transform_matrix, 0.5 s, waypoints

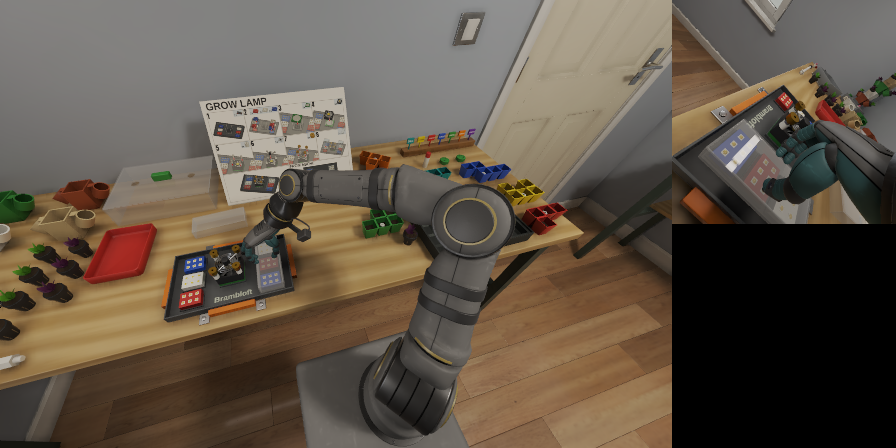R 397 212 46, 0 0 -100, -1 100 0, 31, tips 13 19 104, 18 62 105, 3 62 106. Base. Camera 15 137 549, 65 -18 -74, -26 -96 0
matrix: -1.000 -0.009 0.005 0.397 -0.009 1.000 0.004 0.212 -0.005 0.004 -1.000 0.046; gripper: 0.031; thumb: 0.013 0.019 0.104; index: 0.018 0.062 0.105; middle: 0.003 0.062 0.106
base: 0.000 0.000 0.000

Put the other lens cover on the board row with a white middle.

matrix: -0.993 0.119 0.008 0.413 0.119 0.993 0.001 0.222 -0.008 0.002 -1.000 0.109; gripper: 0.075; thumb: 0.013 -0.004 0.104; index: 0.018 0.083 0.105; middle: 0.003 0.083 0.105
